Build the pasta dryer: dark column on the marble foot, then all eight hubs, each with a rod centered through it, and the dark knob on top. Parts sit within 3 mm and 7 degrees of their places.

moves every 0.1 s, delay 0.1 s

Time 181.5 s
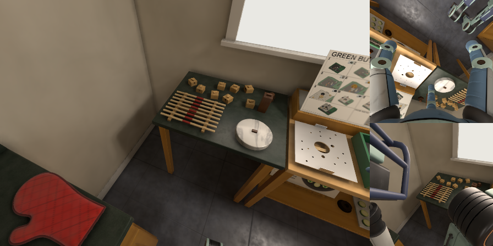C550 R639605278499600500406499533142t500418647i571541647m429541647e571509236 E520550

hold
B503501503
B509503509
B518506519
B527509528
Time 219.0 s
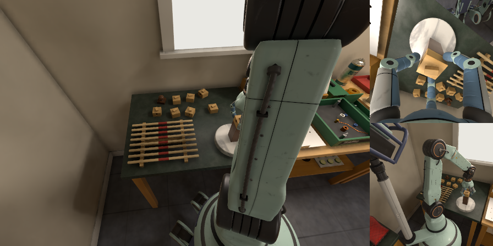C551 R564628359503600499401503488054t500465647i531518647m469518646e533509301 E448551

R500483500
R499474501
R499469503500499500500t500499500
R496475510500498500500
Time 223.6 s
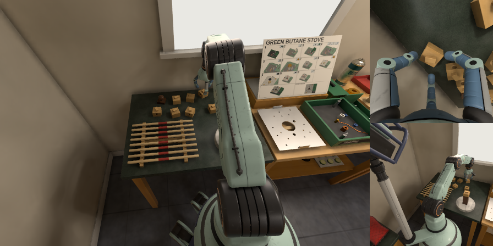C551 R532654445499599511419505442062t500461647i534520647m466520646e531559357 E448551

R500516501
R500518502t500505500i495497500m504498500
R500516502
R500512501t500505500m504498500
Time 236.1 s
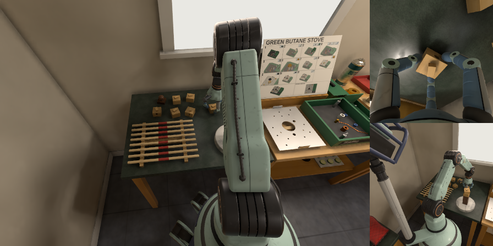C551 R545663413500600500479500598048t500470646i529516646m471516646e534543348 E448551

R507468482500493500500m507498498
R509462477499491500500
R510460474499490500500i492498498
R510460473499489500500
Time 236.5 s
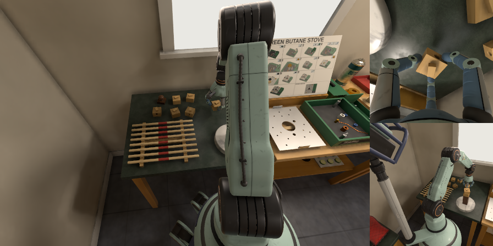C551 R547650406500600500470500595048t500470646i529516646m471516646e535533340 E448551

R510459472500489500500
R511458472499489500500
R511459473499489500500
R511458473499488500500
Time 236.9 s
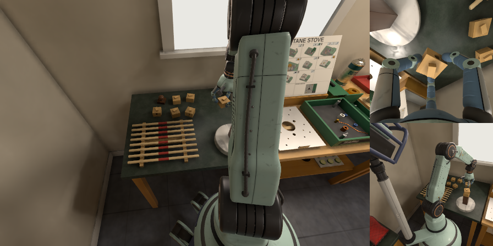C551 R553629392499600500453500588048t500470646i529516646m471516646e535518320 E448551

R510459472499489500500
R510460472499489500500
R511461473499489499500
R511468472499489499500
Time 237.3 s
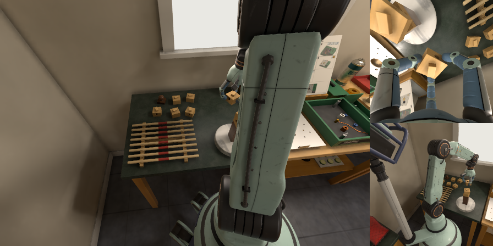C551 R557614382499600500440499580048t500470646i529516646m471516646e533512308 E448551

R511478471499488500500m508498498
R512492471499488500500
R511501472499489500500
R508505479499492500500
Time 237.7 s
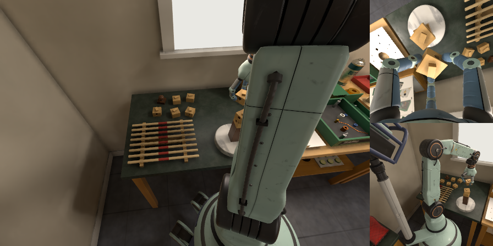C551 R562604369499600500427499568048t500470646i529516646m471516646e531508296 E448551

R505506487500495499500
R503504495500497499500
hold
R500500500
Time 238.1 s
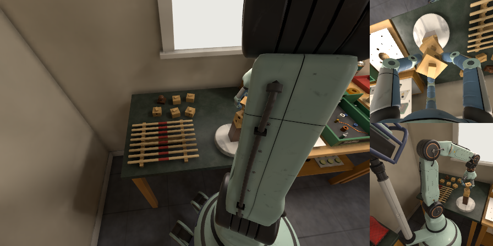C551 R564606363499600500421500561048t500470646i529516646m471516646e530507292 E448551

hold
hold
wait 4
R499503495500499501500
R498507491
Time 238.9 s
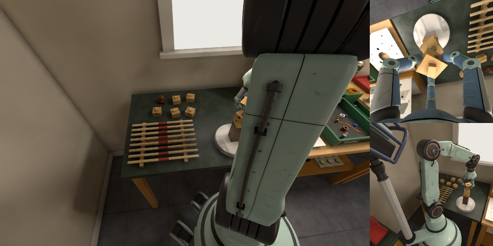C551 R564606363500600500421500561048t500470646i529516646m471516646e530507292 E448551

R498511492500499500500
R499512496
R500511499m508499498
R500509500i492498498
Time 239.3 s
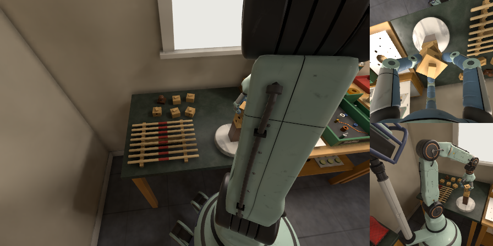C551 R564611360499600500420499560048t500470646i529516646m471516646e530507291 E448551

R500506500
Rm508498498
Rt500502500
hold
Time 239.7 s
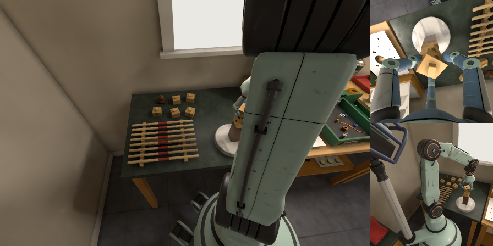C551 R564613360499600500420499560049t500470646i530516646m471516646e531507293 E448551

Rt500501500i494498499m506499499
Ri498499500m502499500
Rt500499500i501501500m499501500
Rt500498500i501501500m499501500
Rm499501500
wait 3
R500492500t500496500i503502500m497502500
R500483500
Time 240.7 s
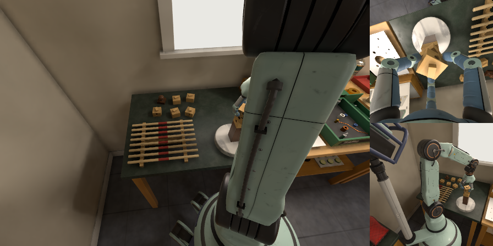C551 R564612360499600500420499560053t500467646i531517646m469517646e530507292 E448551

R499473500t500496500m498501500
R498467503t500497500i501501500m499501500
R493471510499503501500
R487479519499506501500t500498500m499501500
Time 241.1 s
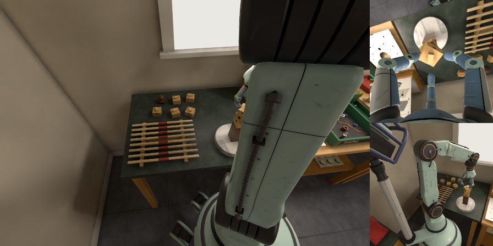C551 R563601361499600500421499561060t500463646i534519646m467519646e529506288 E448551

R480487531500509500500
R475493538500512500500
R473505539500514501500
R474518539500515501500
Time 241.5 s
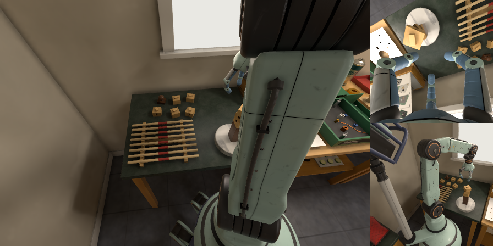C551 R552597376499600499433500574061t500461646i534519646m466519646e530508297 E448551

R476528537501516500500
R477534536501516500500
R477536534501515501500
R476537535501515501500
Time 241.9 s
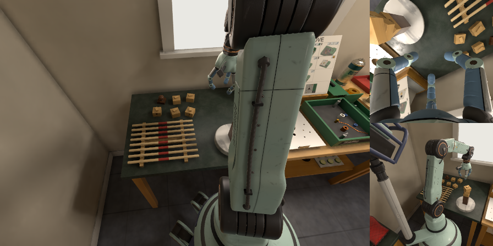C551 R543608390499600499450501587061t500461646i534519646m466519646e531512309 E448551

R477536535501515500500
R477537535501516500500
R477537535501516500500
R477537535501515501500
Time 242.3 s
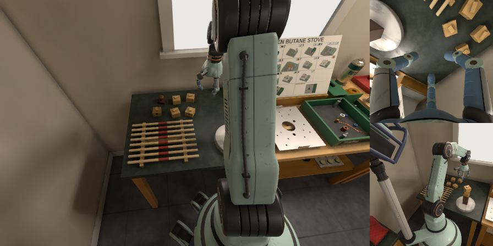C551 R533624405500600499472501596061t500461646i534519646m466519646e529522326 E448551

R477536535501515501500
R477536534501516500500
R477537535501516500500
R478536535501515501500
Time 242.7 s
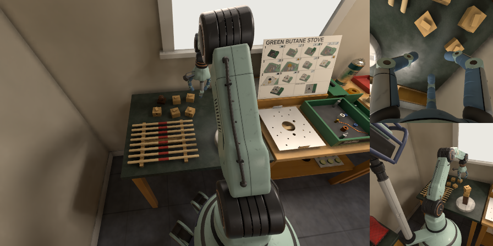C551 R522639420500600499495501600061t500461646i534519646m466519646e525536342 E448551

R479533532501514501500
R483528526501512500500
R487521519501508500500
R493514513501505500500
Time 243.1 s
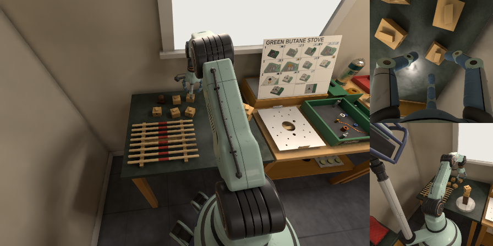C551 R513652433500600498514502599061t500461646i534519646m466519646e522554354 E448551

R497506506
R499502502
hold
hold
hold
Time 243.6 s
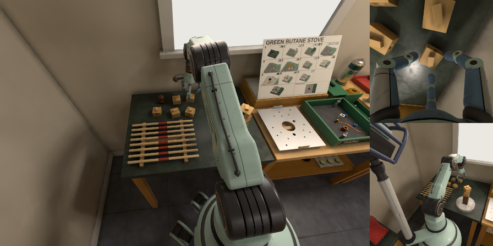C551 R512655436500600499517501598061t500461646i534519646m466519646e521560356 E448551

hold
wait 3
R501505499500501500500
R502510499
R502515499
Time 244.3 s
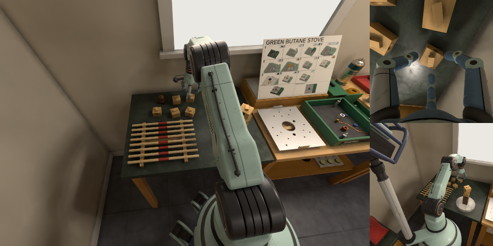C551 R512656435500600499518501598061t500461646i534519646m466519646e521560356 E448551

R501517500t500504500i496498500m504498500
R500515500
R499511500i496498500
Rm502499500
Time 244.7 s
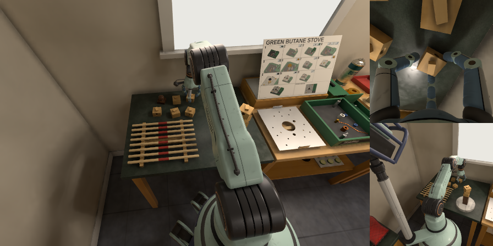C551 R513663435500600499518501598054t500465646i530517646m469518646e521563358 E448551

R500502500t500504499i494497498m506496498
hold
Rt500505499i493496498m507496498
hold
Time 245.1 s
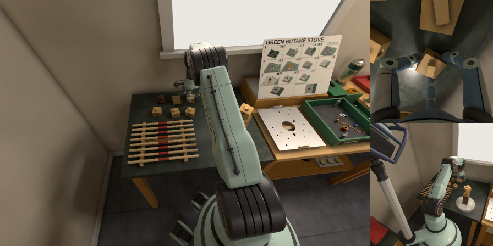C551 R513664435500600499518501598049t500468645i529515646m471515645e521564358 E448551

hold
Rm507498499
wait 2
R501493499500499500500i493498498
R503485496500498500500
R508479488500494500500
R513474480500489500500
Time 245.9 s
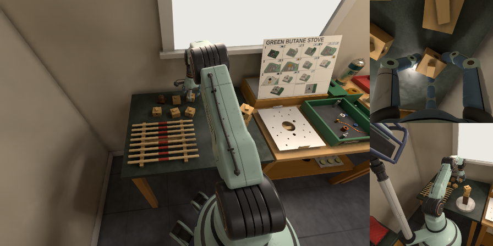C551 R513661434500600499517501599049t500469645i529515646m471516646e521561357 E448551

R519469474500485500500
R522467470500483500500
R522466467499482500500
R523466466499482500500
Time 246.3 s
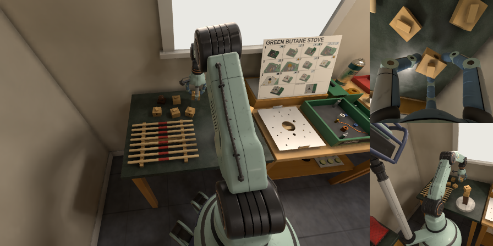C551 R521648424499600500496500600049t500469645i529515646m471516646e524544348 E448551

R522466468499482500500
R522466468499482499500
R523466467499482499500
R523466467499482500500
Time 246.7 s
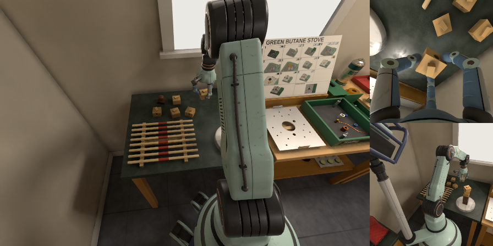C551 R530633410499600500469499595049t500469645i529515646m471516646e528528334 E448551

R523466468499482500500
R523465467499482499500
R522466467499482499500
R523465468499482499500i493499499m507497498
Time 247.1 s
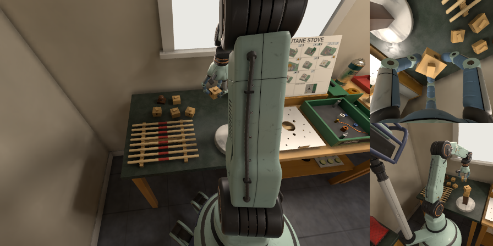C551 R540619395499600500444499583049t500469645i529515646m471516646e530517318 E448551

R523466468499482500500
R523467468499482500500
R522471469499482499500i493498498
R521475470499482499500
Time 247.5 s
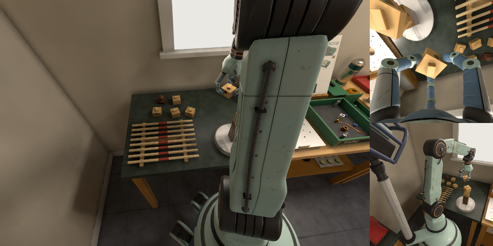C551 R550604381499600500424499565049t500469645i529516646m471515646e531510303 E448551

R520483472499482500500m508498498
R518491474499483500500
R515499479499485499500
R512504483499487499500
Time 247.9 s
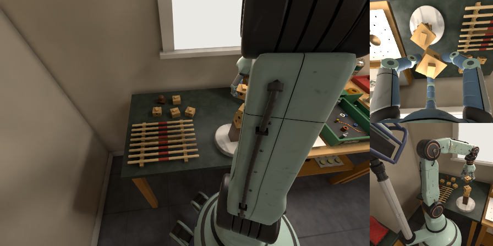C551 R559596369499600500409499542049t500469645i529516646m471515646e530507292 E448551

R508505488500490499500
R505504493500494500500
R502502497499497500500
R501501499
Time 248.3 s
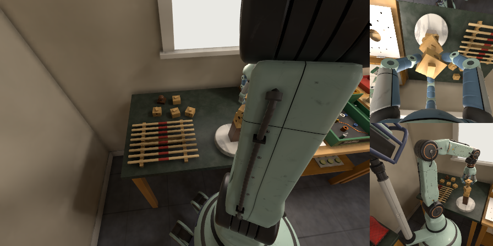C551 R563598363499600500404499528049t500469645i529516646m471515646e529507289 E448551

hold
R500500500
hold
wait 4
R500504495500498500500
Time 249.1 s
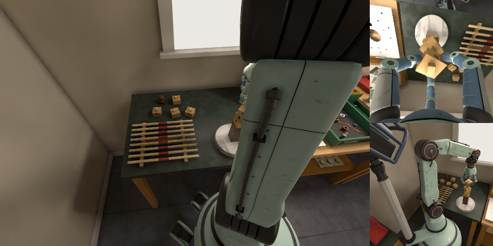C551 R563599363499600499404500527049t500469645i529516646m471515646e529507289 E448551

R500508491500497501500
R500510492500497501500
R501511496
R500511498
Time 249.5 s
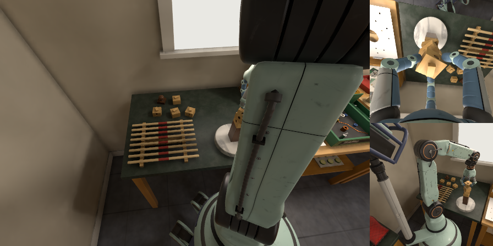C551 R563602360498600499403499523049t500469645i529516646m471515646e529506289 E448551

R500509499t500502500
R500505499m508499498
R500502500
hold
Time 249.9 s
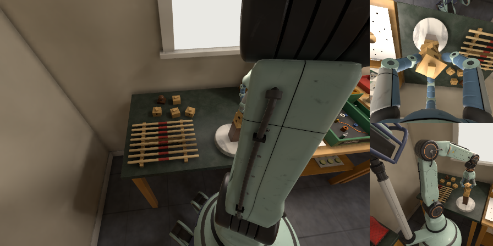C551 R563605359498600499403499523048t500469646i529516646m471516646e529507289 E448551

hold
Rt500501500i496499499m504499499
Rt500500499i499500500m500500501
Rt500498500i501501500m499501500
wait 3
R500492500t500496500i503502500m497502500
R500483501i504502500m496502500
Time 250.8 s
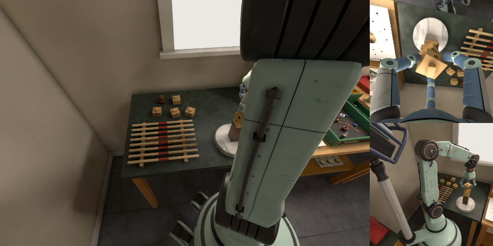C551 R563605359498600499403499523052t500467646i530517646m469517646e529507289 E448551

R500474501i503502500m497502500
R499470502t500498500i501501500m499501500
R493476507500502500500
R486485514500503500500t500498501
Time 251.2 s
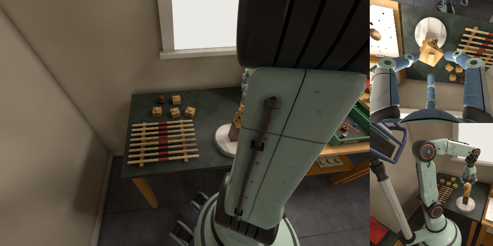C551 R563594360499600499403499524060t500463646i534519646m466519646e528506286 E448551

R476494524500504500500
R468499532500506500500m500501501
R463503537500508501500
R461506539500510501500i500501501
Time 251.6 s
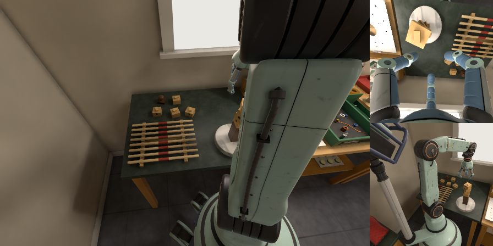C551 R551591372499600499405500531061t500461647i534519646m466519647e529507290 E448551

R462512537500511501500
R463519536501513501500
R466526534501515500500
R468532532501516500500
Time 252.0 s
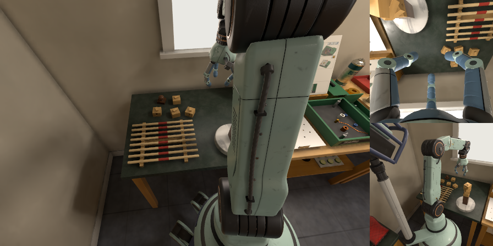C551 R535597388499600499412500548062t500461647i534520647m466520647e528510303 E448551

R470536530501517501500
R471538528501517501500
R471539528501517501500
R471540529501518501500
